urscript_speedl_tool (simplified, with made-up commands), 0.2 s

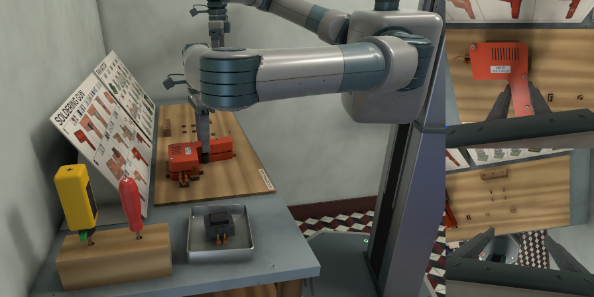R -21 256 1261, 0 100 0, 13 0 99, 128. L -70 413 904, 1 100 0, -30 0 96, 42. Base. Camera 475, -1 43 90, 100 3 0

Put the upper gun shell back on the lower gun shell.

right: speedl(in_tool([0.000, 0.000, 0.000, 0.00, 0.00, 0.00]), a=5)
right: rq_move(0)
left: speedl(in_tool([-0.004, -0.003, 0.001, 0.00, 0.00, 0.00]), a=5)
left: rq_move(191)
set_base([0.000, 0.000, 0.00])
